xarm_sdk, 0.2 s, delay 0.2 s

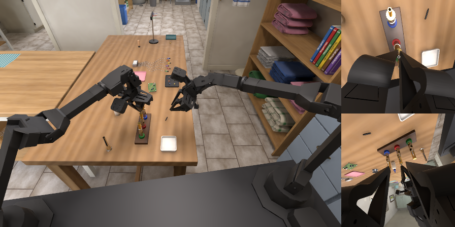R 380 -93 179, 22 66 -72, -93 35 4, 30. L 426 45 129, 7 -10 -99, -56 -83 4, 4. Camera -127 -12 649, 70 -10 -71, -14 -99 0
right.set_servo_cartesian([380.3, -93.1, 178.9, 177.0, 43.6, -112.8])
right.set_gripper_position(387)
left.set_servo_cartesian([426.3, 44.7, 129.2, 177.6, -6.8, -33.8])
left.set_gripper_position(48)

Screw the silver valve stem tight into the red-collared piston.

right.set_servo_cartesian([380.5, -93.0, 178.7, 176.9, 43.6, -113.0])
left.set_servo_cartesian([426.1, 44.2, 129.3, 174.5, -4.7, -5.3])
left.set_gripper_position(229)
